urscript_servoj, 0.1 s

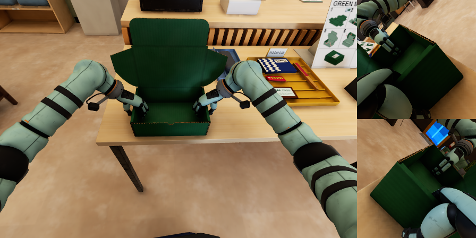R joints 52 39 -20 84 111 -104 -19, 561 -174 805, 0 0 -100, 12 99 0, 19, tips 12 24 105, 18 55 105, 3 55 105. L joints 67 32 -37 70 114 -94 -28, 584 73 805, 0 0 -100, 6 100 0, 19, tips 12 -24 104, 17 -55 105, 4 -56 106. Torso joints 168. Base. Head -8 39. Camera 194 -12 1275, 60 -11 -79, -14 -99 3
servoj([0.9092, 0.6770, -0.3429, 1.4679, 1.9355, -1.8079, -0.3359]) # right
rq_move(195) # right
set_thumb([0.012, 0.024, 0.105]) # right
set_index([0.018, 0.055, 0.105]) # right
set_middle([0.003, 0.055, 0.105]) # right
servoj([1.1760, 0.5567, -0.6489, 1.2163, 1.9876, -1.6490, -0.4973]) # left
rq_move(194) # left
set_thumb([0.012, -0.024, 0.104]) # left
set_index([0.017, -0.055, 0.105]) # left
set_middle([0.004, -0.056, 0.106]) # left
set_torso([0.168])
set_base([0.000, 0.000, 0.0000])
set_head([-0.1399, 0.6887])

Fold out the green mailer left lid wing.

servoj([0.9449, 0.7136, -0.3309, 1.5340, 1.9757, -1.8442, -0.2085]) # right
rq_move(151) # right
set_thumb([0.012, 0.015, 0.105]) # right
set_index([0.018, 0.064, 0.105]) # right
set_middle([0.003, 0.064, 0.105]) # right
servoj([1.2128, 0.5930, -0.6435, 1.2568, 2.0417, -1.6795, -0.4108]) # left
rq_move(150) # left
set_thumb([0.013, -0.015, 0.104]) # left
set_index([0.017, -0.064, 0.105]) # left
set_middle([0.004, -0.064, 0.105]) # left
set_base([0.000, 0.000, 0.0003])
set_head([-0.1382, 0.6877])
